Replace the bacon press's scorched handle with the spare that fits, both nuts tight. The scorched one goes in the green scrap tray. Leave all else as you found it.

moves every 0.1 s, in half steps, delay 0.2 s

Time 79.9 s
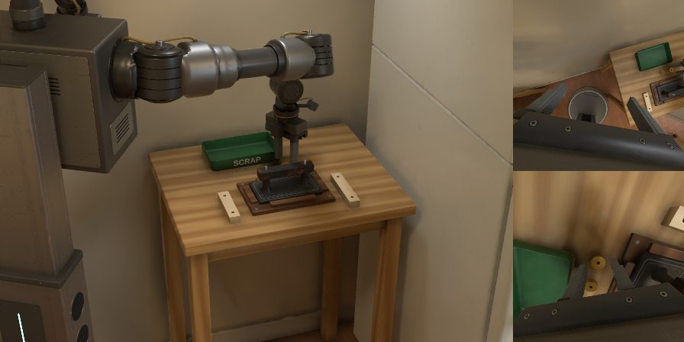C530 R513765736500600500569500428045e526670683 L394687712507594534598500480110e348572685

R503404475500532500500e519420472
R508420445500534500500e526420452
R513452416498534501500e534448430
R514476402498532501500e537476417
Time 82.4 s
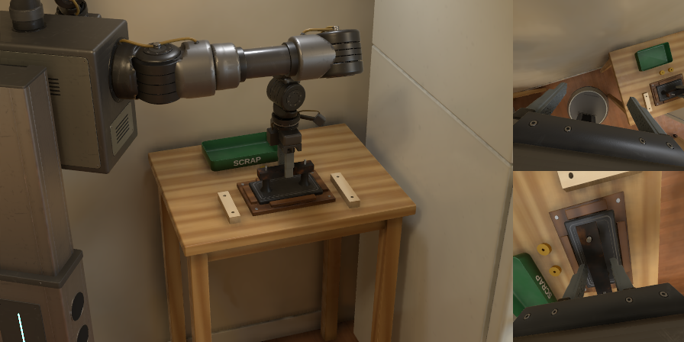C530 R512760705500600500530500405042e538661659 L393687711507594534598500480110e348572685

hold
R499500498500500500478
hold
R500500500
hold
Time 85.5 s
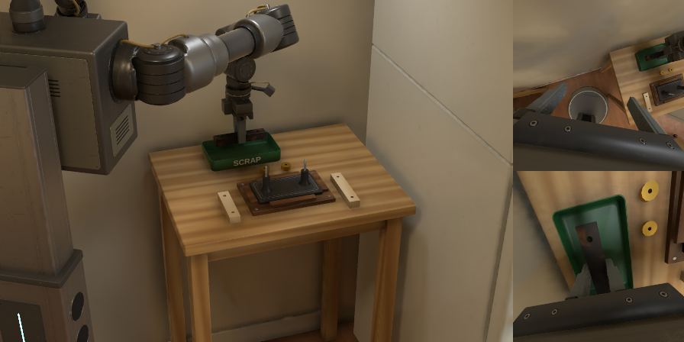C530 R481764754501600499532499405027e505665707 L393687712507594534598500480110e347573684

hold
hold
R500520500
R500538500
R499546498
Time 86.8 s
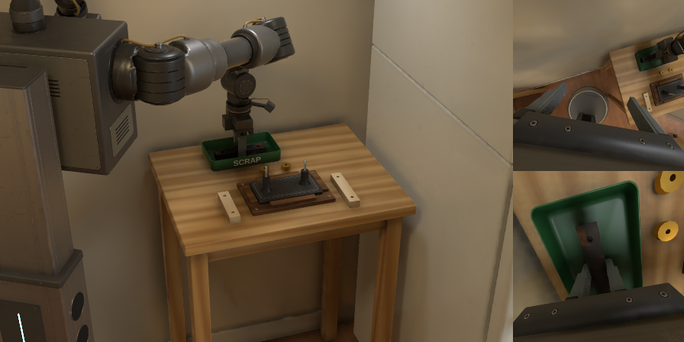C530 R481775754501600500532499405027e502673707 L393687711507594534598500480110e347573684

hold
hold
hold
R500488500
R500466500e508472497
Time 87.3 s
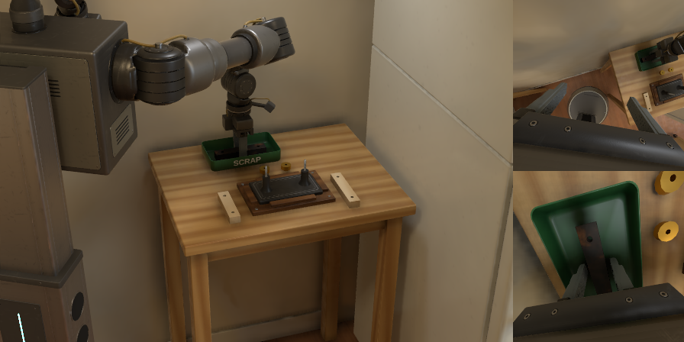C530 R481775754500600500532499405042e502673707 L393687711507594534598500480110e347573684

R505440496500496500500e517454492
R516420488500490500500e529440485
R539428475500476500503
R568460457500456500500
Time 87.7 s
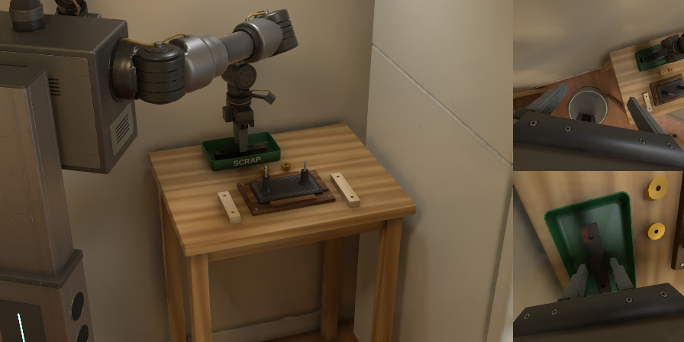C530 R483764753501600500535500406042e506665706 L393687712507594534598500480110e348572685

R589488445498442501505
R598498440498438501500
R598500440500438500500
R595500440500438500500
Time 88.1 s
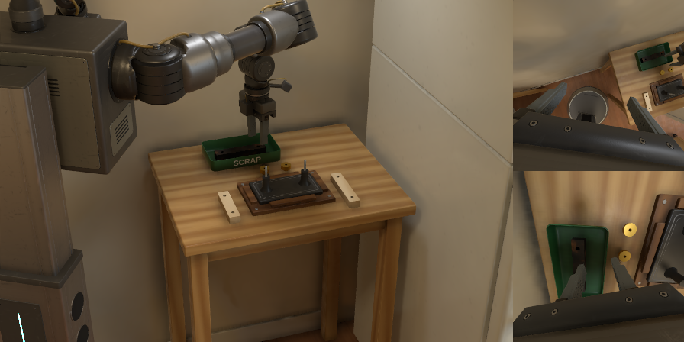C530 R499759743500600500566500425047e518658694 L393687711507594534598500480110e347573685

R592500439500438500505
R595498440500436500500e548504426
R595500440500436500500
R598500440500438500500
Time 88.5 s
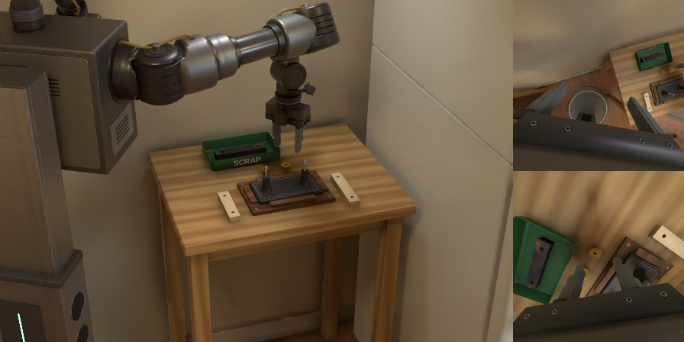C530 R519759731500600500592500461052e529657680 L393687712507594534598500480110e347573685

R592502442500440500503e530504438
R585508446499442498500e526514446
R572514453499448498500e519520457
R561516464502458499500
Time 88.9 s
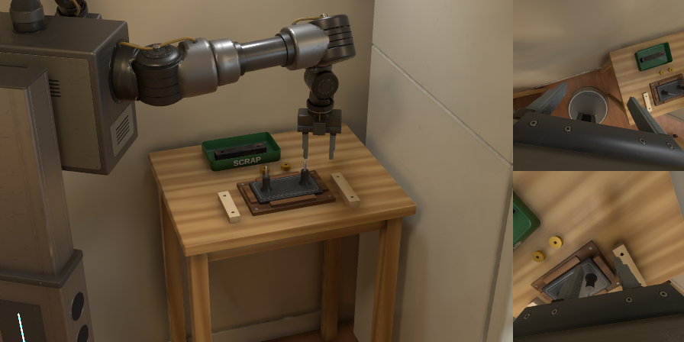C530 R540760718500600500600500507055e536658667 L393686711507594534598500480110e347572685

R544516472500470500500
R528510483500480500500
R514506492
R503502498499496498500
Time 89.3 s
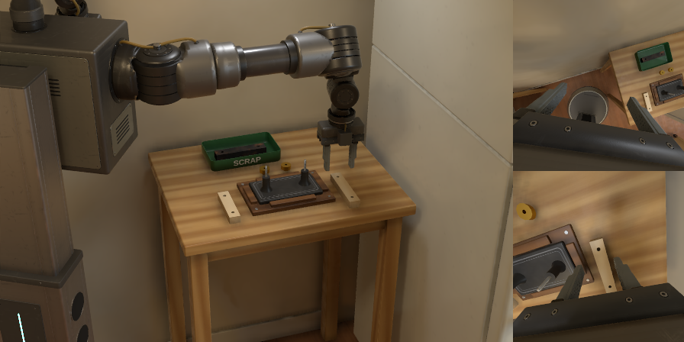C530 R548763713500600500596500527055e537661662 L394687711507594534598500480110e347573685

hold
R498498501
hold
hold
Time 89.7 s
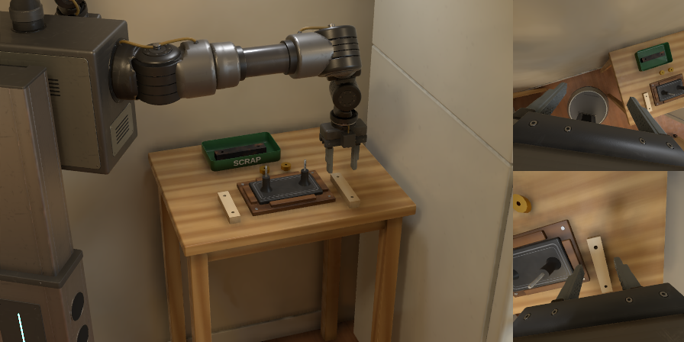C530 R548763713500600500596500528055e537661662 L393687711507594534598500480110e347573685

hold
R503510490
R505524478502500499496
R508538471
R509544475501500502489
R504544486
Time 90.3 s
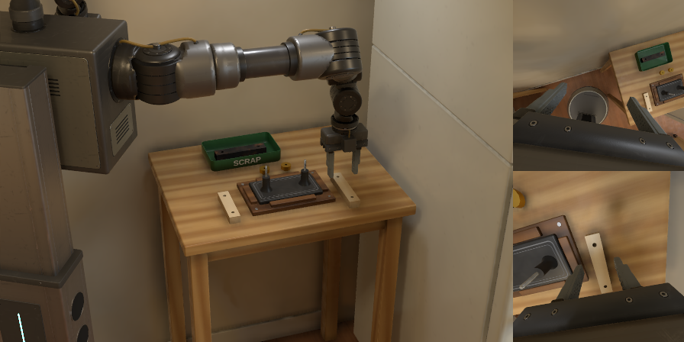C530 R549767709501600500596499528051e538663660 L393687712507594534598500480110e347573685

R501538494
R498526501
R500514500500500500476
hold
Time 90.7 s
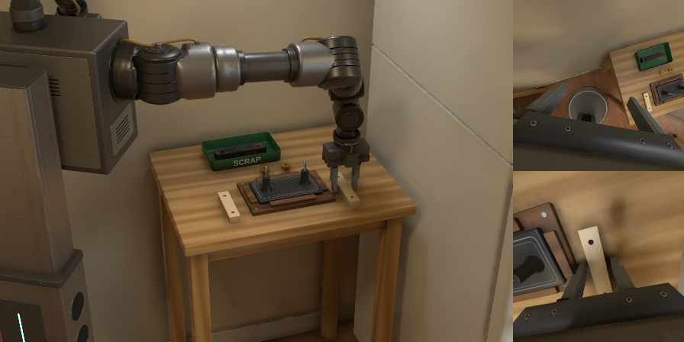C530 R550776708500600500596500528037e538667660 L393687712507594534598500480110e347573685

R500502500
hold
R500498500
R497480500500504500500
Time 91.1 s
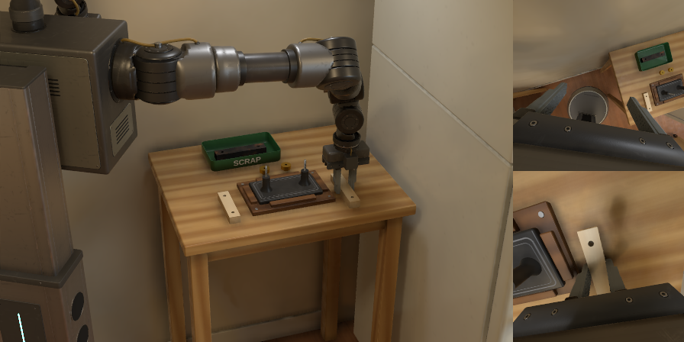C530 R550776707500600500596500528027e537667661 L393687711507594534598500480110e347573685

R496456501500514500504
R489426499500540500500
R480406498499566498500
R468398498499584498500
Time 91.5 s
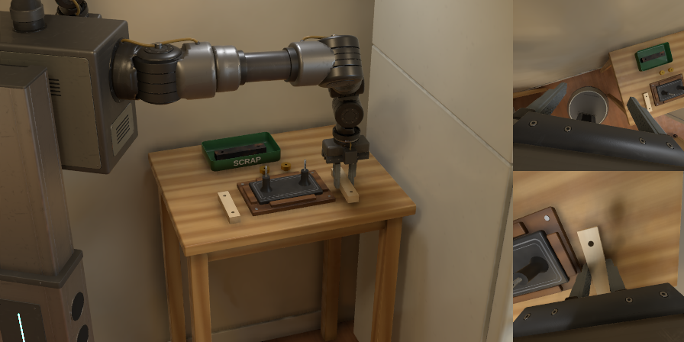C530 R549765707500600501600500509027e539663657 L394687712507594534598500480110e347573685

R452406497500594500500e506464469
R429426495498600501500
R411448494498600501500
R400474493498594501500
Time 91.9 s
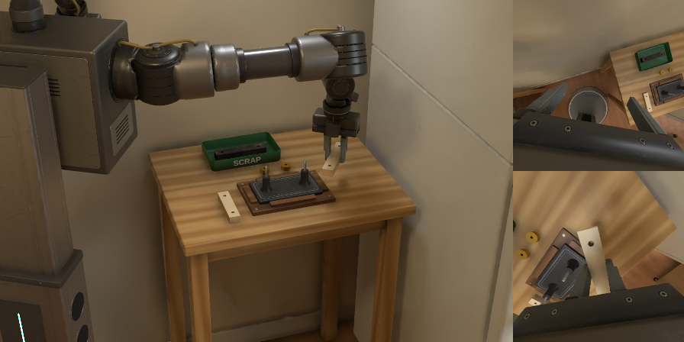C530 R537748707501600500583499445027e540657651 L393687711507594534598500480110e347573685

R398492494500584500500
R408502494498570501500
R425506496500556503500
R455516498500536503500
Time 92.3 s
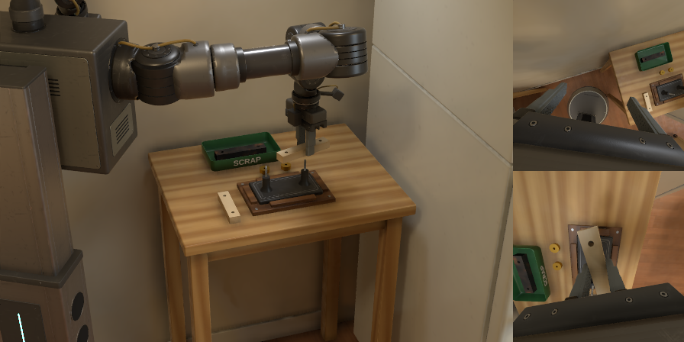C530 R518746705501600500541499409027e540657653 L393687711507594534598500480110e347573685

R478526497500516500500e498502514
R493524498500506500500e499500508
R499518498e500502503
R500510500e500510500
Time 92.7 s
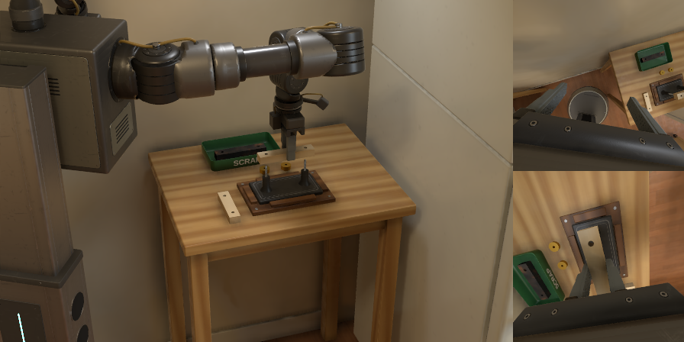C530 R514750705500600500530500405027e539658656 L393687711507594534598500480110e348572685

Re500504500
hold
hold
hold
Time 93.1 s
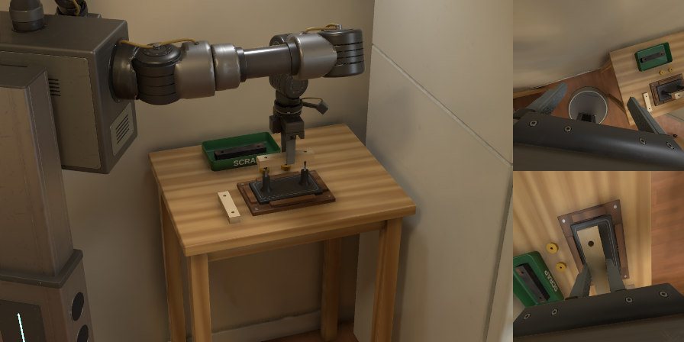C530 R514751705500600500530500405027e539659656 L393686711507594534598500480110e348572685

R500502500
R500504500
R500508500
R498510501
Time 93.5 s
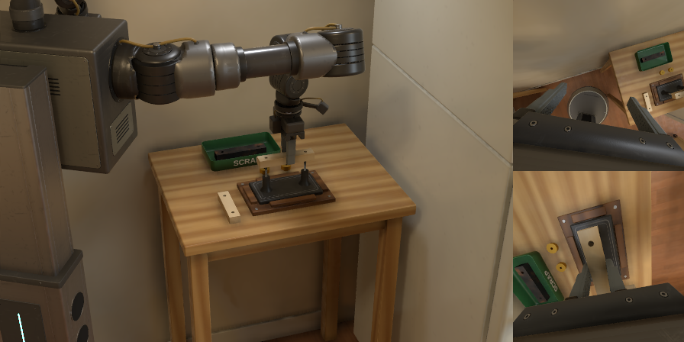C530 R514752705500600500530500405027e539659656 L393687711507594534598500480110e348572685

R498512501
R500510500
R500510500
R500510500
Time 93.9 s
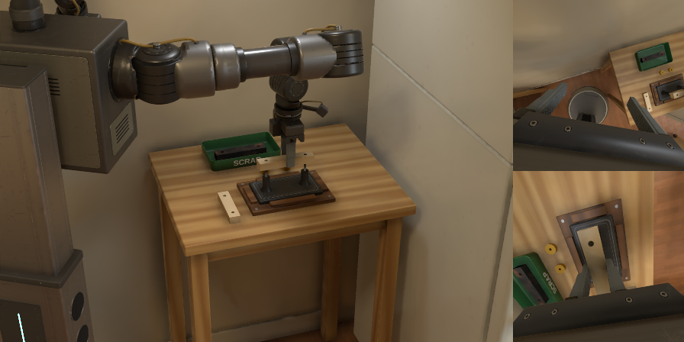C530 R514754705500600500530500405027e539660657 L393687712507594534598500480110e348572685

R499512498
R500510500
R500510500
R500510500
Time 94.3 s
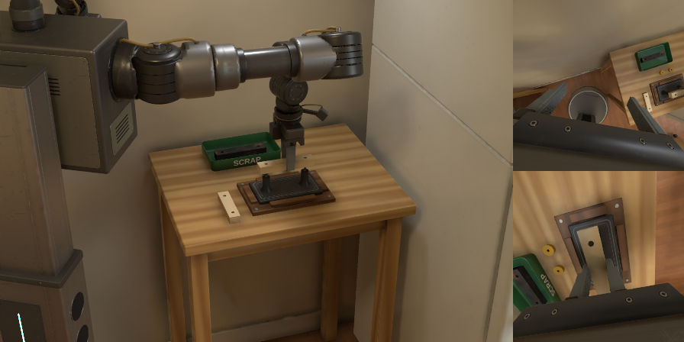C530 R514756705500600500530500405027e539661657 L393687711507594534598500480110e348572685

R499512498
R499510498
R500510500
R500510500
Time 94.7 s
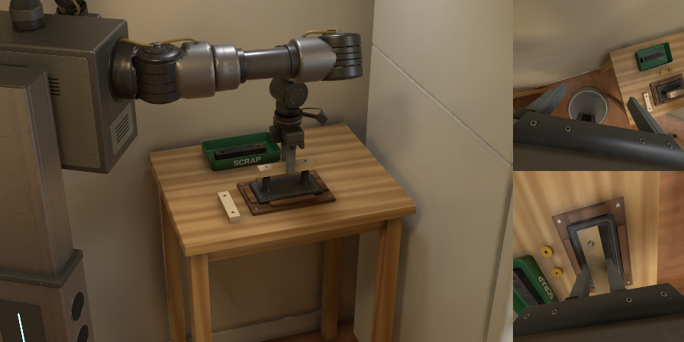C530 R514759705500600500530500405027e539662658 L393687711507594534598500480110e348572685

R500510500
hold
hold
R500502500
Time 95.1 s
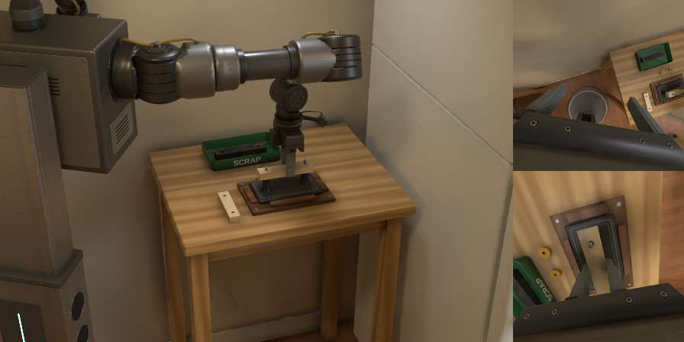C530 R514760705500600500530500405027e539663658 L393687711507594534598500480110e348572685

hold
R500500500
hold
hold
hold
R500500500500500500515
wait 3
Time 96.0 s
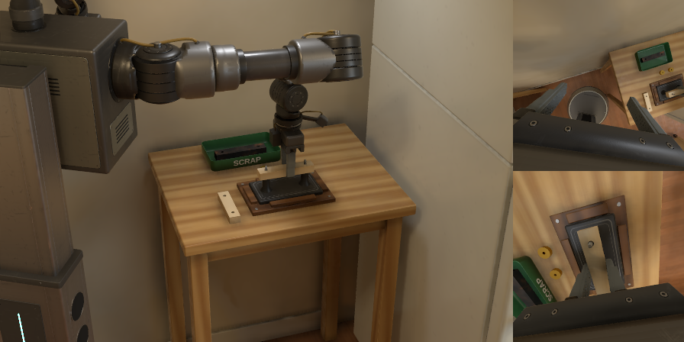C530 R514760705500600500530500405040e539663658 L393687711507594534598500480110e348572685

R500498500
R500484500
R498464501500496500500
R495442507500474500500
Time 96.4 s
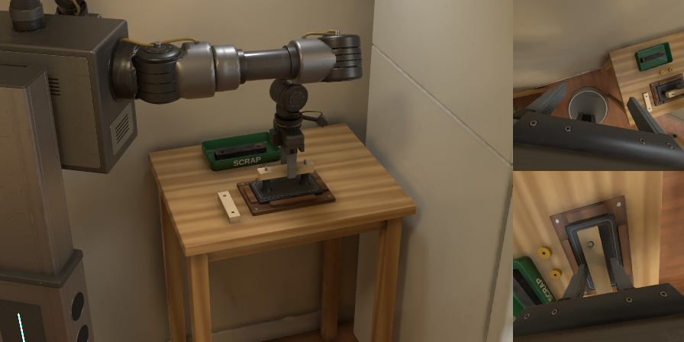C530 R514759705500600500530500405042e539662658 L393687712507594534598500480110e348572685

R490426513500444500500
R477440539500420500500
R459470568500408500500
R450494588499402498500e460482601
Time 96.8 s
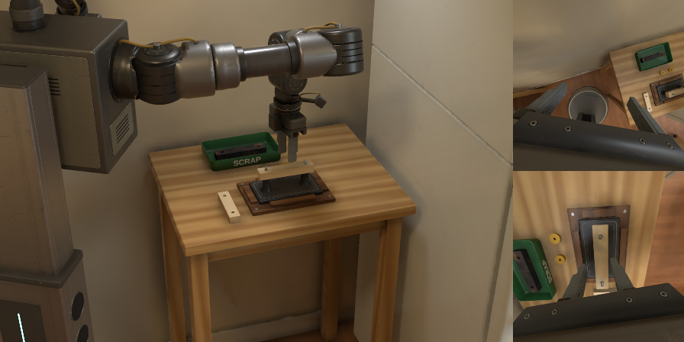C530 R512747708500600501560500420042e538657659 L393686711507594534598500480110e348572685

R448506592499400498503
R454522580500398500500
R460544562500394500506
R476564537500400500500
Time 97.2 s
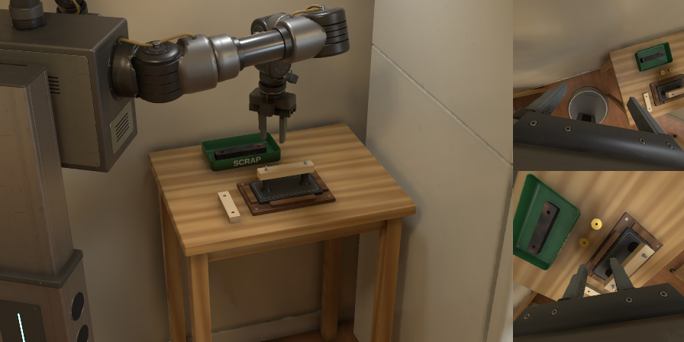C530 R501748726500600500598500478045e530655678 L393687712507594534598500480110e348572685

R489574519500410500500
R498572504501430502500e488528517
R500560500501450502500
R502540499503472500500
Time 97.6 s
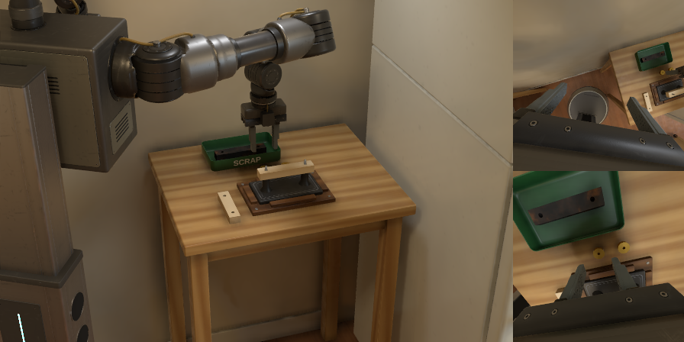C530 R498763731500600500590500544048e524661687 L394687712507594534598500480110e348572685

R499524498502488499503
R500512500
R500504500
hold
